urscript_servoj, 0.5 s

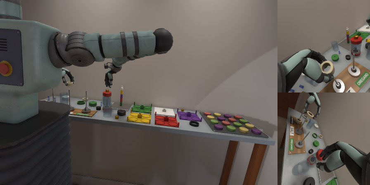R joints 52 99 -57 136 91 -46 31, 368 -256 1046, 0 0 -100, 77 64 0, 16, tips 12 25 104, 20 54 105, 5 54 105. L joints 75 49 -76 132 63 -82 130, 385 5 1032, -5 -37 -93, -99 14 0, 38, tips 12 -13 104, 20 -64 105, 5 -64 105. Torso joints 318. Base. Camera -522 -515 1244, 97 9 -24, 11 -99 8
servoj([0.9077, 1.7222, -0.9949, 2.3738, 1.5910, -0.7950, 0.5430]) # right
rq_move(204) # right
set_thumb([0.012, 0.025, 0.104]) # right
set_index([0.020, 0.054, 0.105]) # right
set_middle([0.005, 0.054, 0.105]) # right
servoj([1.3175, 0.8572, -1.3288, 2.3001, 1.0929, -1.4317, 2.2638]) # left
rq_move(136) # left
set_thumb([0.012, -0.013, 0.104]) # left
set_index([0.020, -0.064, 0.105]) # left
set_middle([0.005, -0.064, 0.105]) # left
set_torso([0.318])
set_base([0.000, 0.000, 0.0000])

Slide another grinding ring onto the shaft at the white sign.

set_thumb([0.013, 0.026, 0.104]) # right
set_index([0.020, 0.053, 0.105]) # right
set_middle([0.005, 0.055, 0.105]) # right
servoj([1.2936, 0.8452, -1.3416, 2.3013, 1.0652, -1.4149, 2.2388]) # left
rq_move(183) # left
set_thumb([0.013, -0.020, 0.103]) # left
set_index([0.019, -0.061, 0.105]) # left
set_middle([0.005, -0.061, 0.105]) # left
set_base([0.000, 0.000, -0.0002])
